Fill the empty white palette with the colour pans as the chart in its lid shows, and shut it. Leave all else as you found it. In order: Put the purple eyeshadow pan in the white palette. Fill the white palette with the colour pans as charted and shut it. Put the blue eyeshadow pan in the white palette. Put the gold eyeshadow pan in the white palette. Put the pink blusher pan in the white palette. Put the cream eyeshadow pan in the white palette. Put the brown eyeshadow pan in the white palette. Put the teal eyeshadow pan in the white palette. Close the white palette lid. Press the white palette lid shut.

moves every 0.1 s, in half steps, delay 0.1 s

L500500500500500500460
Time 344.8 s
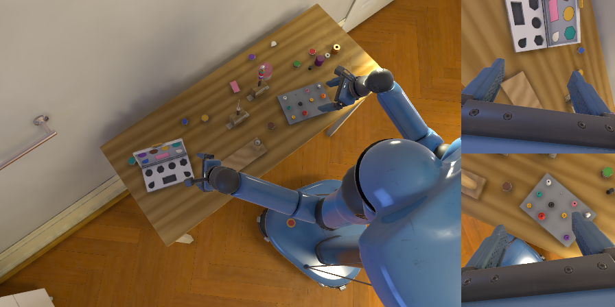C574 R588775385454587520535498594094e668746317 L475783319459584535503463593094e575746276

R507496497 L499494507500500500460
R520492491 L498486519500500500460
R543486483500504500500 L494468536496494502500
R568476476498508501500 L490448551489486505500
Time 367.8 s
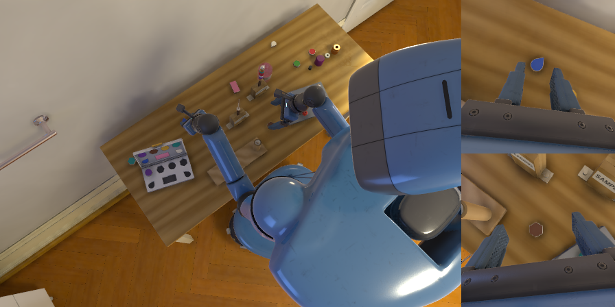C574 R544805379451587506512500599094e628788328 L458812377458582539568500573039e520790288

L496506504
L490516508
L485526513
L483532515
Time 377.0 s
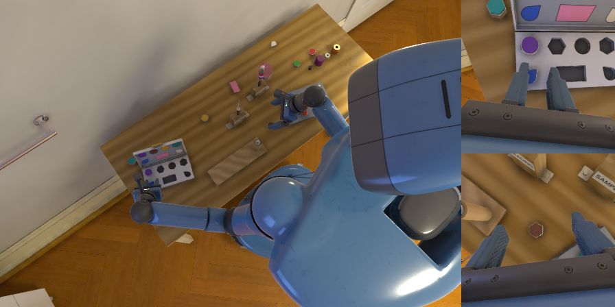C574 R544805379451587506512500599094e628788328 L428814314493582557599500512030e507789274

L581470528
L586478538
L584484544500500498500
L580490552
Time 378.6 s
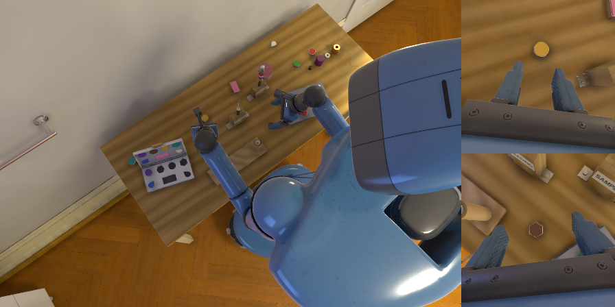C574 R544805379451587506512500599094e628788328 L477811373492582557599500513045e525791278

L501506530
L503502512
L500500502
hold
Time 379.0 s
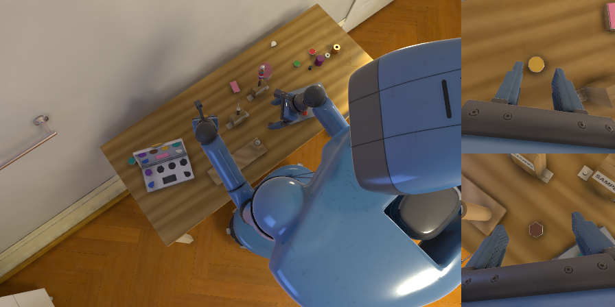C574 R544805379451587506512500599094e628788328 L477812379492582557599500513045e522791283

hold
L498508508
L497516514500504500500
L497526520500510500500
L497532522500516500500
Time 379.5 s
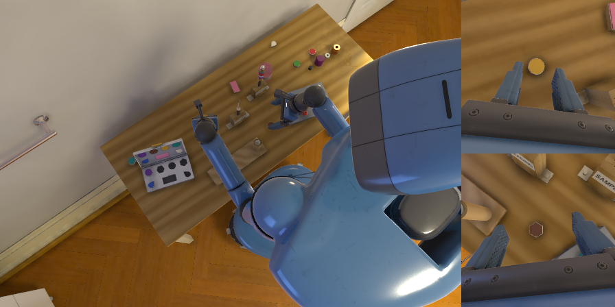C574 R544805379451587506512500599094e628788328 L476814381493582557599500512045e522791283

L497532520500516500500
L499528518500512500500
L501520514500508500500
L500512508
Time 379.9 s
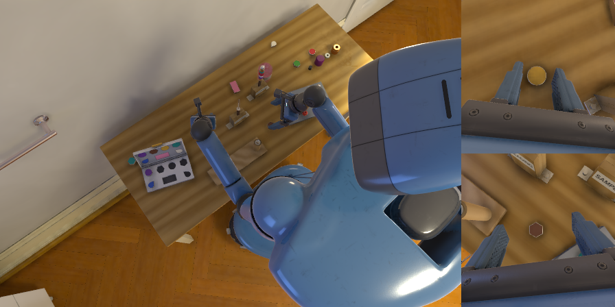C574 R544805379451587506512500599094e628788328 L476821386499582557600500501045e519790287

hold
hold
L500500500500498500477
hold
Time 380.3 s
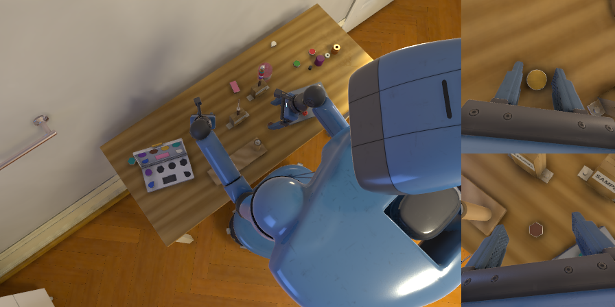C574 R544805379451587506512500599094e628788328 L476823387500582557600500499045e519790287

L500500500500500500500
hold
hold
hold
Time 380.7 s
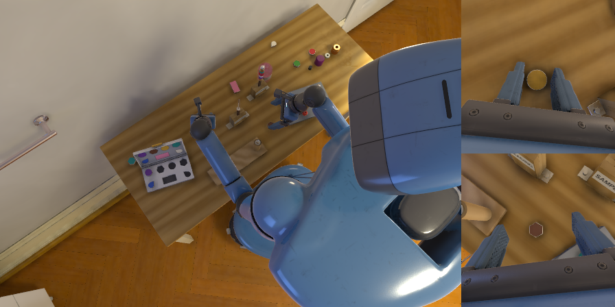C574 R544805379451587506512500599094e628788328 L476823387500582557600500500033e519790287

hold
hold
hold
L500498500500500500490
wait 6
L502490494
L505480484
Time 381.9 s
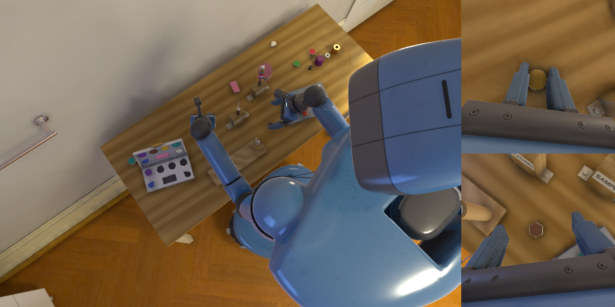C574 R544805379451587506512500599094e628788328 L476823387500582557600500500029e519790287

L512468457500496500500
L515460431500492500500
L508462414500492500500
L496470404500492500500
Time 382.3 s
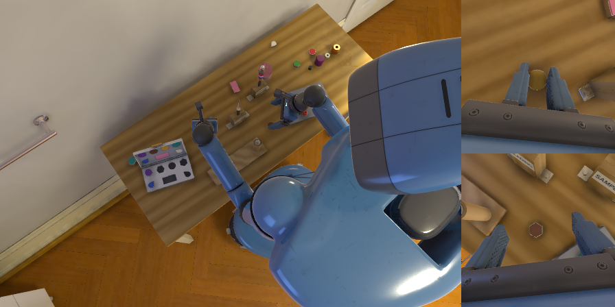C574 R544805379451587506512500599094e628788328 L478816378498582557600500503029e523791281

L480476403500492500500
L464480404500492500500
L450484408498492498500
L438488417498492500500
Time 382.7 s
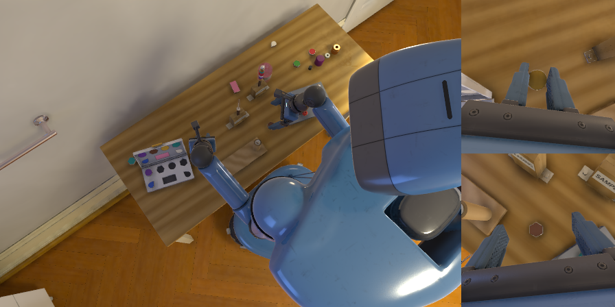C574 R544805379450587506512500599094e628788328 L474810356495581558600500509029e530792270

L426494423500494500500
L419502432500494500500
L413512444
L414524460498496500500
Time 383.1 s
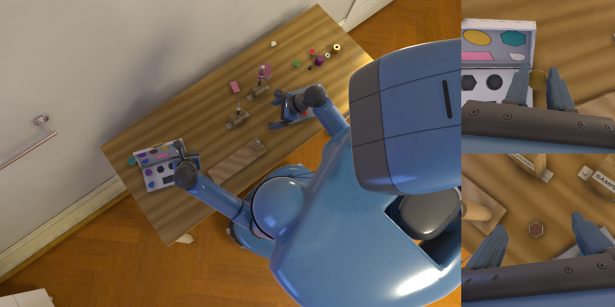C574 R544805379450587506512500599094e628788328 L459809339492582557599499514029e529792272

L433534479
L458536496500496502500
L480530505500498502500
L492520506
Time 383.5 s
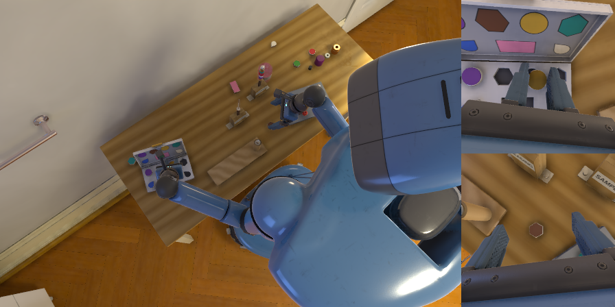C574 R544805379451587506512500599094e628788328 L444816334491582557599499516029e521791275

hold
L500502500
hold
hold
L500500500
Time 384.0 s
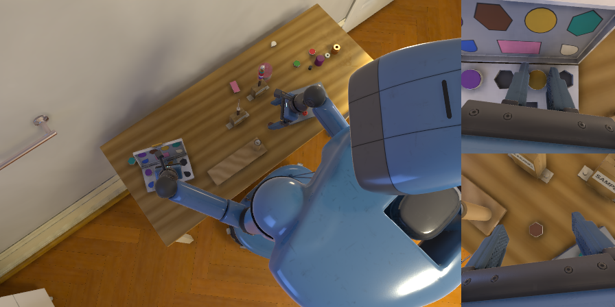C574 R544805379451587506512500599094e628788328 L443818334491582557599500516029e521791275

L500502500
L500504500
L500506500
L500506500
L500504500
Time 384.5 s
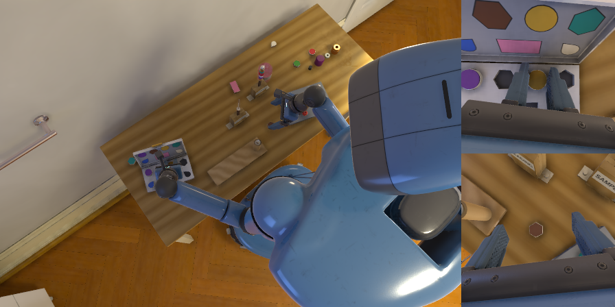C574 R544805379451587506512500599094e628788328 L443819334491582557599500516029e521791275

hold
hold
L500502500
L500506500500502500510
L500504500500502500507
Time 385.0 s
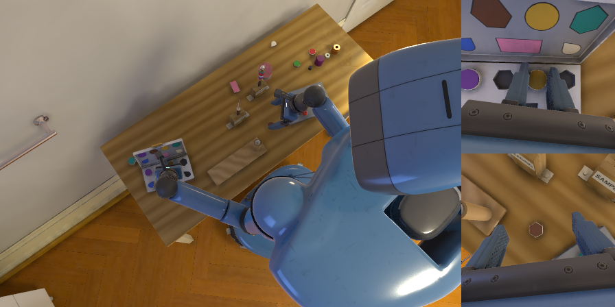C574 R544805379451587506512500599094e628788328 L443820334491582557599500516029e521791275

hold
hold
hold
hold
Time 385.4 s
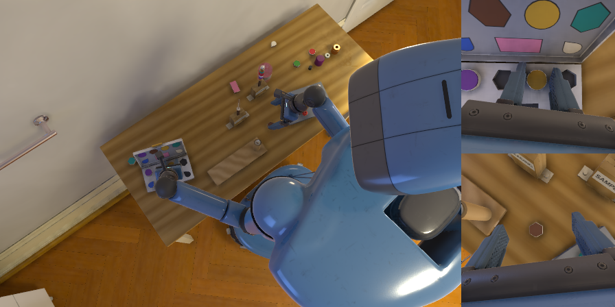C574 R544805379451587506512500599094e628788328 L443821335491582557599500516036e521791275

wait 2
L504486496
L510470494500500500533
L526448497500506500500
L542428502500514500500
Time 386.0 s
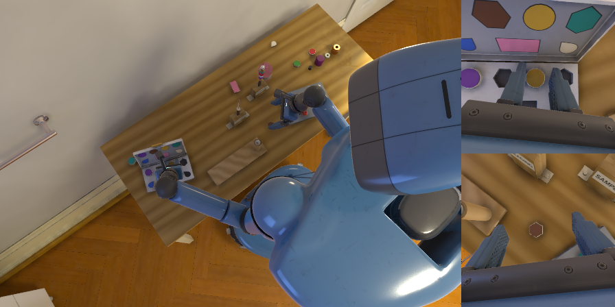C574 R544805379451587506512500599094e628788328 L444818334491582557599500516036e522791275

L557420513502520500500
L565424529504526500500
L568434545502530498500
L569446557502532498500
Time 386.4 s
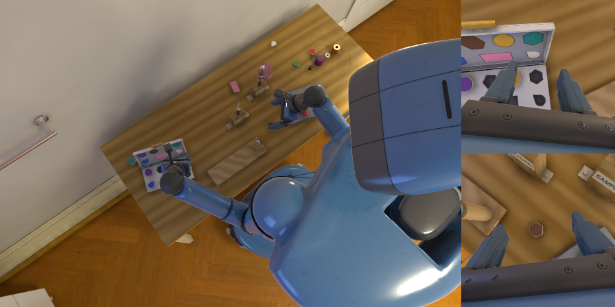C574 R544805379451587506512500599094e628788328 L456801337499581559600501501067e521791275

L569460569504534498500
L566472579504536500500
L560484583502538500500
L554494584502538498500
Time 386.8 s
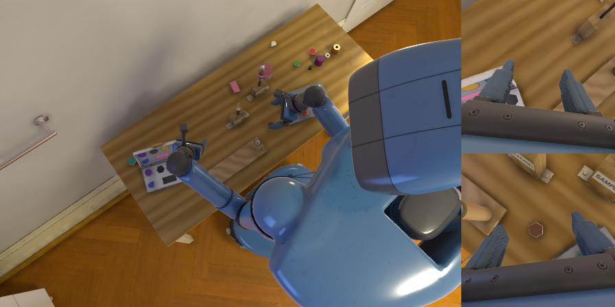C574 R544805379451587506512500599094e628788328 L471792351514580558597500476069e517790280

L550504582502536498500
L546510582502536498500
L540516582500538500500
L538520582500536500500
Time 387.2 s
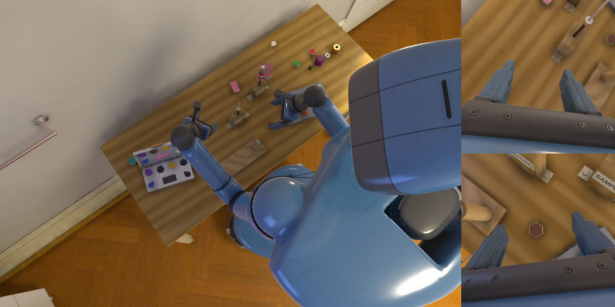C574 R544805379451587506512500599094e628788328 L482792370531580552587500450069e511788290

L536524582500536500500
L534528583500536502500
L532532585500536502500
L532536587498536502500
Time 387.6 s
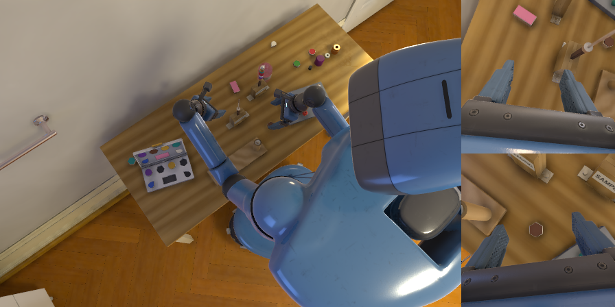C574 R544805379451587506512500599094e628788328 L490798388543580541569500428069e506783304

L532538587498534502500
L532540587500532502500
L534540581500526504500
L533534569500520504500
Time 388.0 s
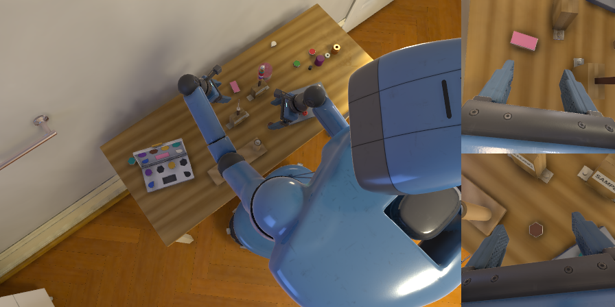C574 R544805379451587506512500599094e628788328 L497806407552581527547499412069e503773321

L526524549
L517516529
L509508512
L502502502
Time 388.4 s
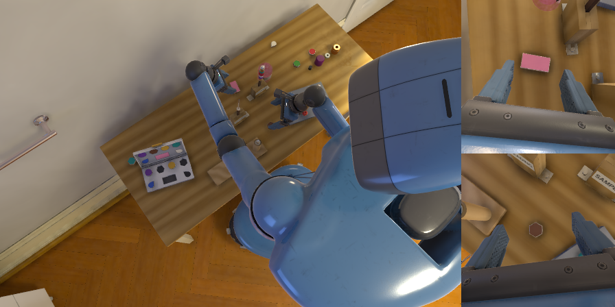C574 R544805379451587506512500599094e628788328 L503812418553582522539499408069e503764332

hold
hold
L506508504500502500500
L514516505
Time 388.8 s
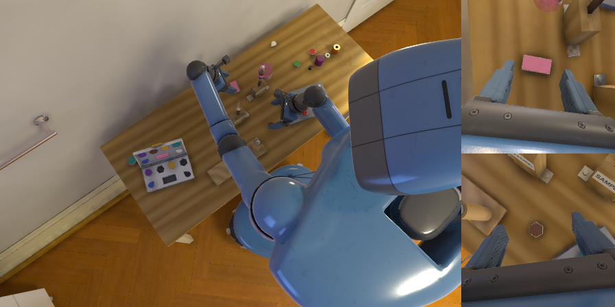C574 R544805379451587506512500599094e628788328 L503812419553582522539500408069e503764332

L518524507
L520532509
L520532509
L516528507
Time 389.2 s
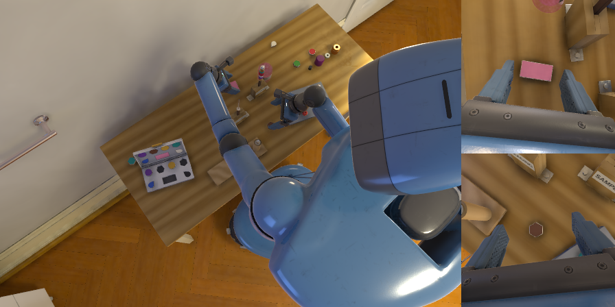C574 R544805379451587506512500599094e628788328 L507818420553582522539500408069e505763333

L512520505
L506512504
hold
L500500500
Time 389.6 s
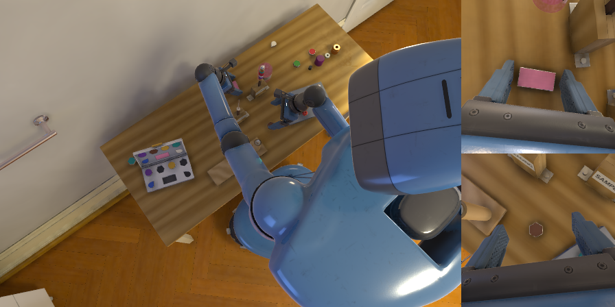C574 R544805379451587506512500599094e628788328 L510823422553582522539500408069e506763335

L502500498500500500477
hold
L500498500
hold
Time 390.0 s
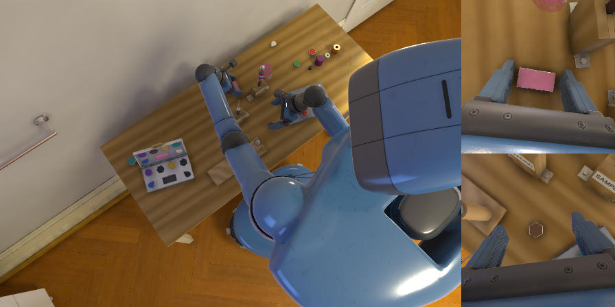C574 R544805379451587506512500599094e628788328 L510823421553582522539500408069e506763334

hold
hold
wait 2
L496488496500500500490
L489474488500498500500
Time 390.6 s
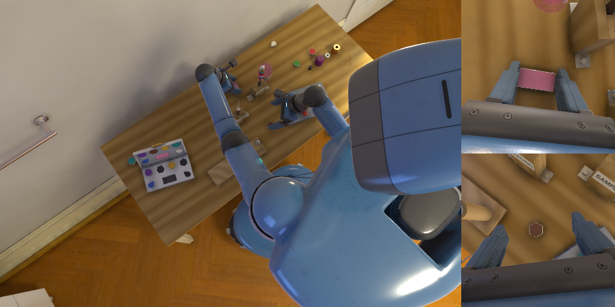C574 R544805379451587506512500599094e628788328 L510823422553582522539500408053e506763334

L479460469500492500500
L472448445500484500500
L465448428500476500500
L462454418500472498500
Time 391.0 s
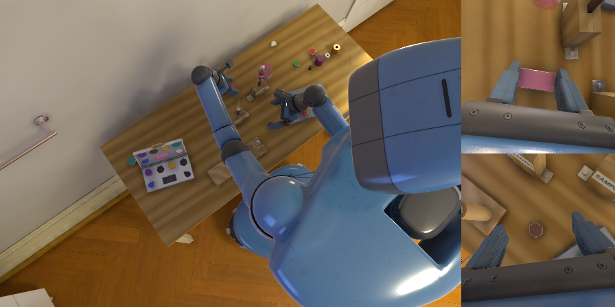C574 R544805379450587506512500599094e628788328 L505814415551582526545500411053e506770326

L460460412500470498500
L458466410500468500500
L456470412500464500500
L456474412498462498500
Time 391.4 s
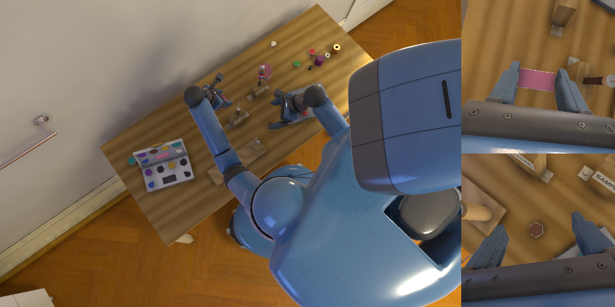C574 R544805379450587506512500599094e628788328 L496805396543582537564501423053e508782308

L454478412498462498500
L454482412500464500500
L454486414500464500500
L452490416498462500500
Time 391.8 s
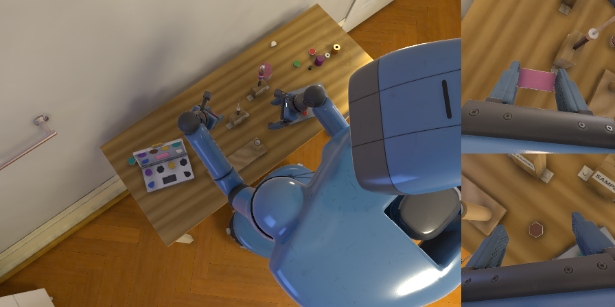C574 R544805379450587506512500599094e628788328 L486800376531582548583500445053e512788292

L452492416498462500500
L450494416500462500500
L446500416500462500500
L444504414500462500500
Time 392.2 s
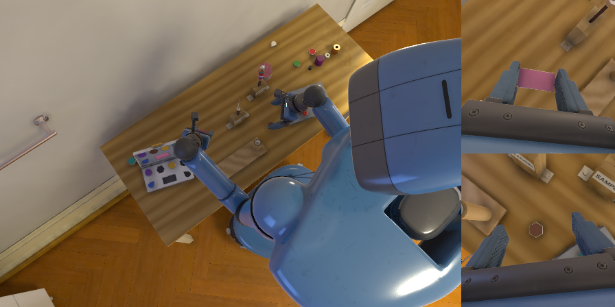C574 R544805379450587506512500599094e628788328 L475798357516582555596500471053e518791281

L440508413498462500500
L436514413498462500500
L432522417500464500500
L430530421500466500500
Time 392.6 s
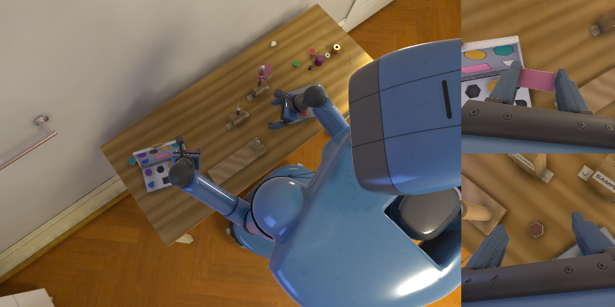C574 R544805379450587506512500599094e628788328 L463799338500582558600500500053e524791274

L429544429498468500500
L429556441498472502500
L440560463498478502500
L455558480500484500500
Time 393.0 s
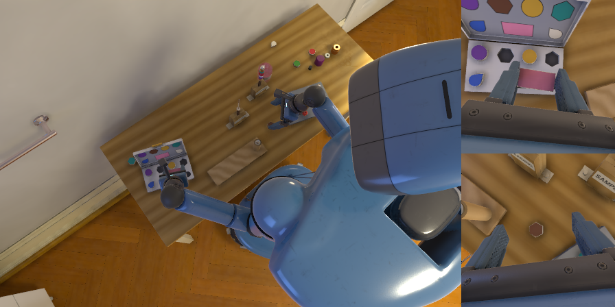C574 R544805379450587506512500599094e628788328 L447808323487582556597500523053e526792273

L474542493500492500500
L488524501
L496512502
hold
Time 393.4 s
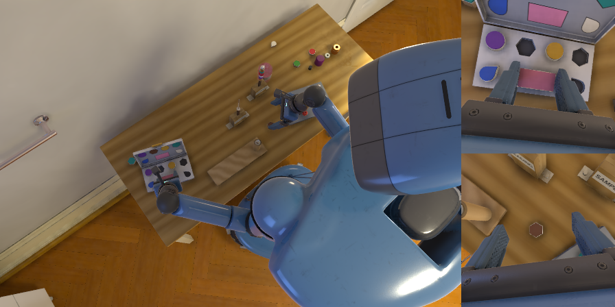C574 R544805379451587506512500599094e628788328 L441818320483582555595500530053e526792273

hold
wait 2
L502502500
L502504500
L500506500
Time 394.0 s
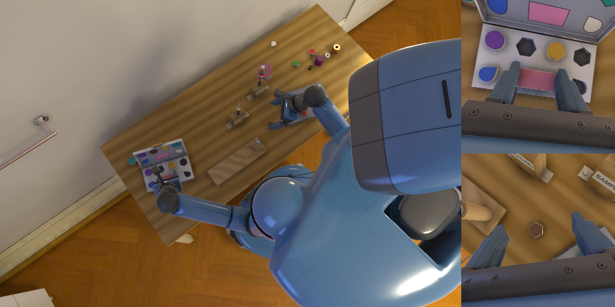C574 R544805379451587506512500599094e628788328 L441819321483582555595500530053e526792272

L500506500
L500504500
hold
hold
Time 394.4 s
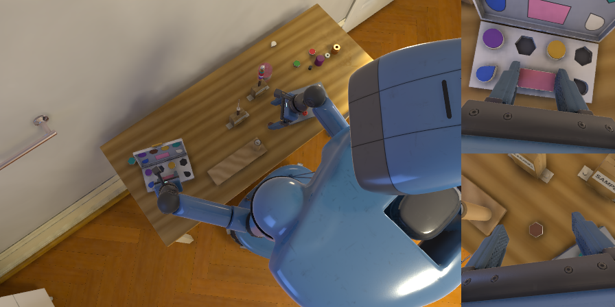C574 R544805379451587506512500599094e628788328 L441820321483582555595500530053e527792272

L500502500
L500504500500500500510
L500504500500500500507
hold
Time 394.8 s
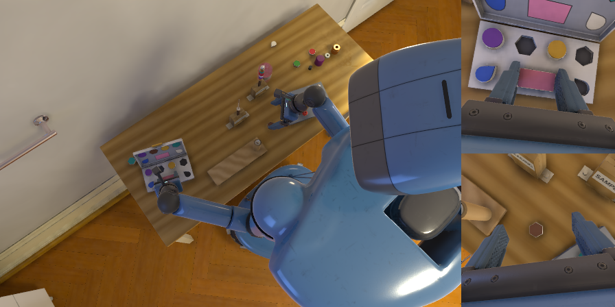C574 R544805379451587506512500599094e628788328 L441821321483582555595500530053e527792272

hold
hold
hold
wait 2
R505500514500500500460 L502494498
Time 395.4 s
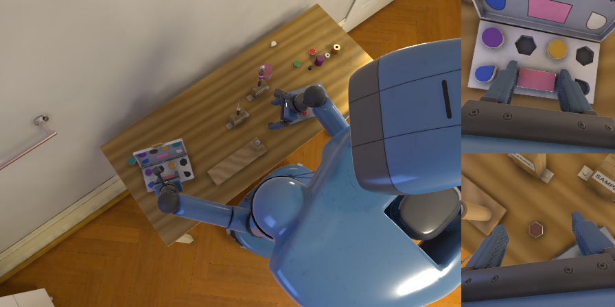C574 R544805379451587506512500599094e628788328 L441821321483582555595500530060e527792272

R509502532500500500460 L506486496
R524504553500500500460 L514480489
R539506572500498502460 L525478485
R550510582500498504464 L539478482
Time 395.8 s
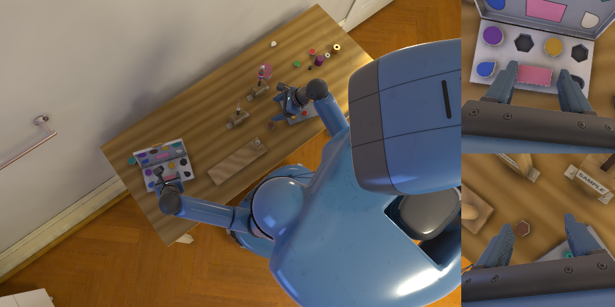C574 R548806388450586506512500599067e623789327 L443817319483582555595500530060e528792272

R552512584502496506500 L545480480
R546516584502494510500 L537484484
R538518586501492512500 L524490491500500500500
R524520591501490514500 L510494496
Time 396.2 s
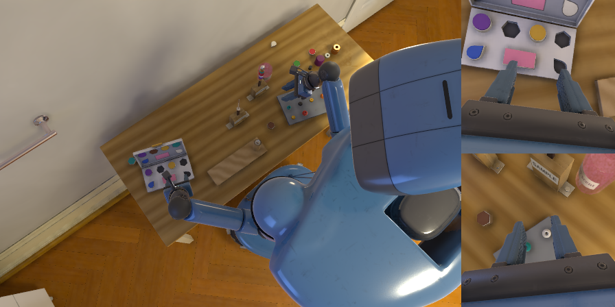C574 R559809406444583504508500600038e613791332 L451813315483582555595500530060e536791271

R510520596501486518500
R498516596501482522500
R490510595501480522500
R486506593501478520500
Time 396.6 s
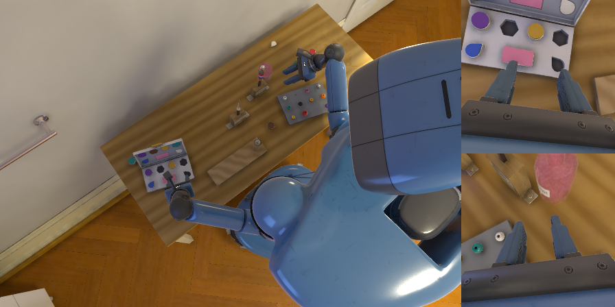C574 R560813428432573496495501600038e608791350 L452813315483582555595500530060e537791271

R482502591499474514500 L500500500
R482500591500470504500
R484500589502470496500
R490498579503472486500
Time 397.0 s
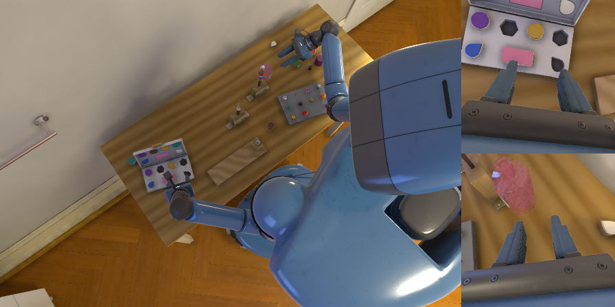C574 R556814448429567481474500596038e606785377 L452813315483582555595500530060e537791271

R495496568507474478500
R497494564511476475500
R499494562513480475500
R501492564513484477500
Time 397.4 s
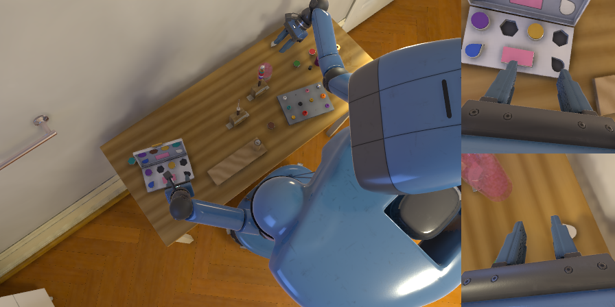C574 R555813464445579472455500589038e601772400 L452813315483582555595500530060e537791271

R501492564511488481500
R500496544506494490500
R501500522
hold
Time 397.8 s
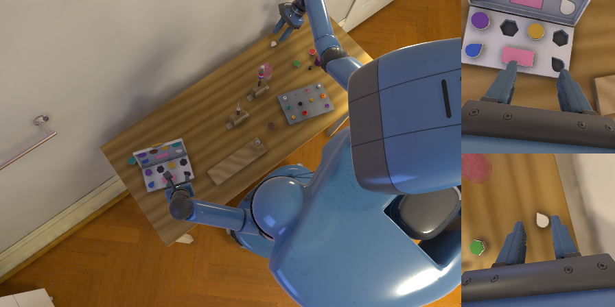C574 R555812475456586473448501585038e596759413 L452813315483582555595500530060e537791271

R500498502502500500500
hold
hold
R496510496
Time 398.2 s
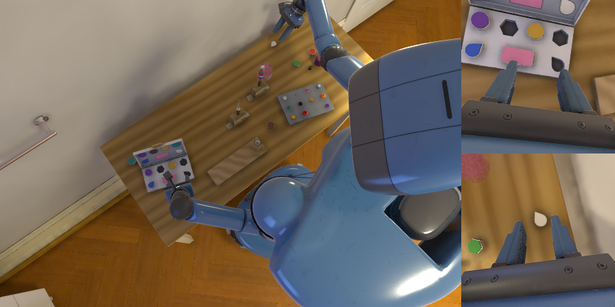C574 R555812476456586473448500585038e596758413 L452813315483582555595500530060e537791271

R490518494
R486528493500498500500
R486534493
R486534493500498500500
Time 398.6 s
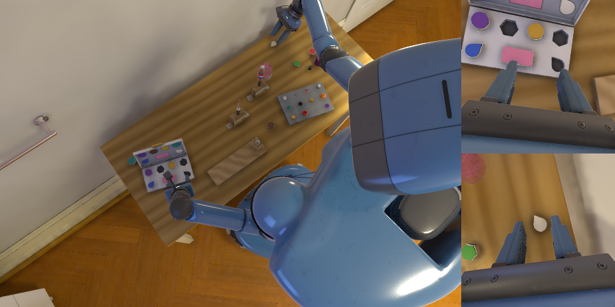C574 R553817475456586473447500585038e595759413 L452813315483582555595500530060e537791271

R488530495500498500500
R492522496
R496512496
R498504498
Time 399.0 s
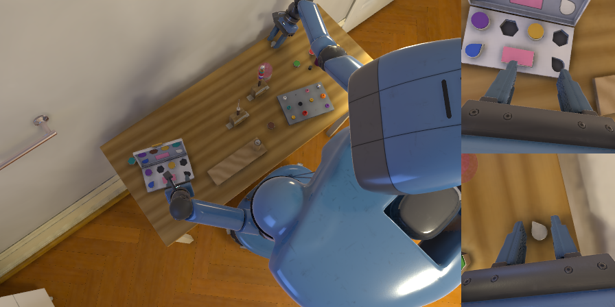C574 R550823474457586472446500584038e593758413 L452813315483582555595500530060e537791271

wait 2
R500498500500500500477
hold
R500500500
hold
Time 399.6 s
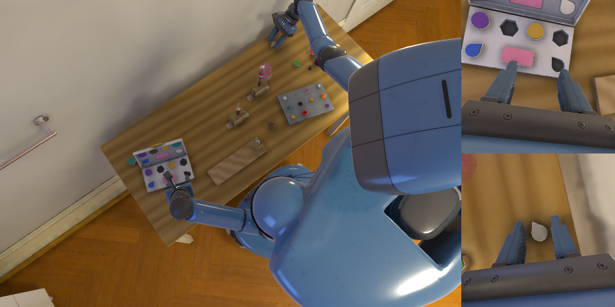C574 R550823474457586473446500584038e593758413 L452813315483582555595500530060e537791271

hold
hold
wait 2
R500498498500500500490
R500496500
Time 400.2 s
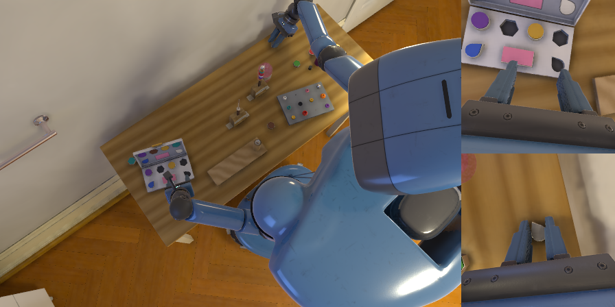C574 R550823474457586473446500584023e593758413 L452813315483582555595500530060e537791271

R504486500
R506472500500502500500
R506460496500518502500
R508450490498534502500
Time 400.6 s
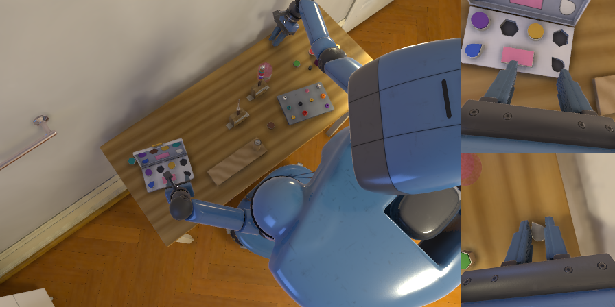C574 R551819474456586474449500586023e594759412 L452813315483582555595500530060e537791271

R509446484498542502500
R507446476498552504500
R504450466498560504500
R504454460500566504500
